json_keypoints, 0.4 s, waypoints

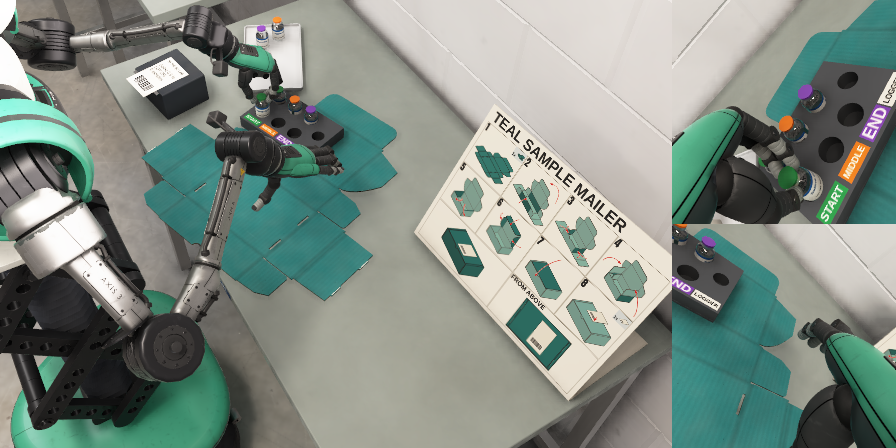R 437 -178 938, 0 0 -100, 98 18 0, 96, tips 15 -36 106, 21 130 107, 4 130 108, -12 131 104, -30 123 86. L 515 117 897, 0 1 -100, -98 21 0, 14, tips 15 -30 124, 24 -59 126, 6 -59 124, -10 -42 56, -22 -42 51. Base. Camera 81 -966 1947, 30 53 -79, 87 -50 -1
{"right": {"points": [437.4, -178.6, 1058.0, 380.1, -189.0, 938.1, 494.2, -167.8, 937.9], "thumb": [15.4, -36.1, 106.1], "index": [21.4, 130.1, 107.1], "middle": [4.3, 130.4, 108.1], "ring": [-12.5, 131.0, 104.1], "little": [-29.9, 123.0, 85.9]}, "left": {"points": [514.2, 116.4, 1017.2, 498.1, 120.8, 897.1, 531.2, 113.6, 897.2], "thumb": [15.0, -30.3, 124.0], "index": [23.7, -59.4, 125.5], "middle": [5.7, -59.0, 124.4], "ring": [-9.8, -42.5, 56.0], "little": [-22.0, -42.0, 51.1]}, "base": [0.0, 0.0, 0.000]}

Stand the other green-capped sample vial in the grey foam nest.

{"right": {"thumb": [15.5, -36.2, 105.6], "index": [21.3, 130.1, 107.1], "middle": [4.4, 130.5, 108.0], "ring": [-12.4, 130.3, 104.6], "little": [-30.5, 124.8, 83.4]}, "left": {"points": [513.9, 116.1, 1006.4, 504.6, 119.2, 886.4, 524.2, 114.9, 886.4], "thumb": [17.0, -37.1, 122.9], "index": [22.6, -53.7, 123.7], "middle": [5.7, -57.2, 123.5], "ring": [-9.9, -42.6, 55.8], "little": [-21.4, -41.1, 51.7]}, "base": [-0.1, 0.0, 0.000]}
